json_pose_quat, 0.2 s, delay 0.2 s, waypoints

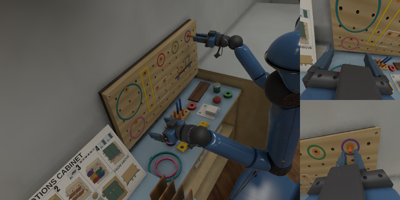R 614 -281 413, 100 -2 -1, -2 -100 2, 25. L 507 303 276, 93 -10 -35, -10 -99 0, 94. Base. Camera 37 819 1016, 53 -56 -64, -80 -57 -17
{"right": {"position": [0.614, -0.281, 0.413], "rotation": [0.014, 0.711, 0.000, 0.704], "gripper": 0.025}, "left": {"position": [0.507, 0.303, 0.276], "rotation": [0.031, 0.819, -0.043, 0.571], "gripper": 0.094}, "base": [0.000, 0.000, 0.000]}

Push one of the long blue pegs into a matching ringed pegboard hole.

{"right": {"position": [0.597, -0.242, 0.367], "rotation": [0.013, 0.789, -0.007, 0.614]}, "left": {"position": [0.507, 0.304, 0.276], "rotation": [0.030, 0.822, -0.043, 0.568]}}
